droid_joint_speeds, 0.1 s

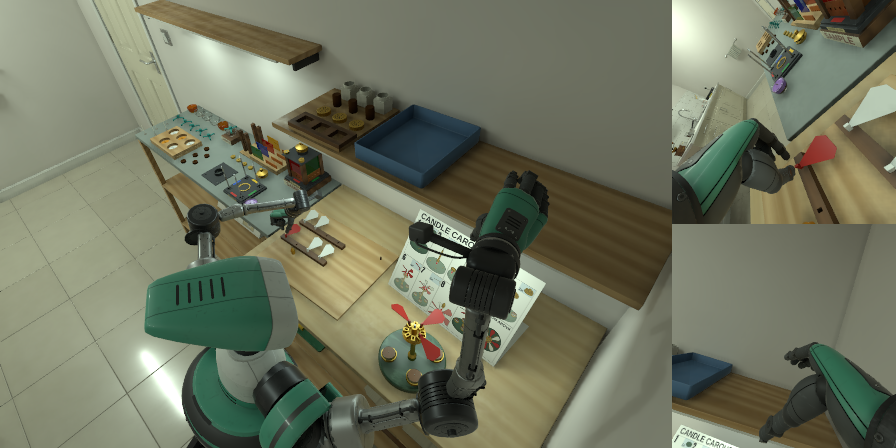R joints 128 39 -19 73 62 -96 25, 465 -303 676, 63 44 -64, 73 -4 68, 96, tips 15 -12 123, 21 106 124, 4 106 125, -13 107 122, -28 104 102. L joints 125 68 -121 94 68 -109 112, 467 491 68, -21 3 -98, 9 -99 -5, 2, tips 15 -35 124, 16 -59 126, 7 -44 74, -10 -41 66, -21 -39 60. Torso joints 191. Base. Camera -23 -514 1133, 43 58 -70, 75 -66 -9

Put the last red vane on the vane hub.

[0.00, 0.00, 0.00, 0.00, 0.00, 0.00, 0.00, 0.00, 0.000, 0.000, 0.000, 0.000, 0.000, 0.000, 0.000, 0.000, 0.000, 0.000, 0.000, 0.000, 0.000, 0.000, 0.000, -0.09, -0.02, -0.01, -0.03, 0.01, 0.06, 0.07, 0.98, 0.000, 0.000, 0.000, 0.000, 0.000, 0.000, 0.000, 0.000, 0.000, 0.000, 0.000, 0.000, 0.000, 0.000, 0.000, 0.000, 0.000, 0.000, 0.00]
